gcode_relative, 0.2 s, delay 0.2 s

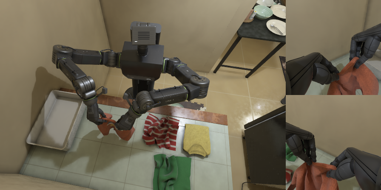R 520 -134 1156, 1 40 -92, 100 -2 0, 2, tips 13 29 106, 18 43 106, 1 43 106, -11 39 103, -23 40 92. L 525 -67 1147, -11 -54 -84, -98 20 0, 0, tips 13 -34 105, 19 -44 106, 3 -43 106, -11 -38 103, -24 -40 91. Base. Camera 747 70 1909, -46 -4 -89, -12 99 2

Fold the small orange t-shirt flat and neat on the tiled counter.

T1 G91 G1 X14.8 Y-4.4 Z-0.5 A-0.2 B0.0 C0.0 S0.0
T2 G91 G1 X14.1 Y-4.7 Z-1.0 A0.0 B0.0 C0.0 S0.5
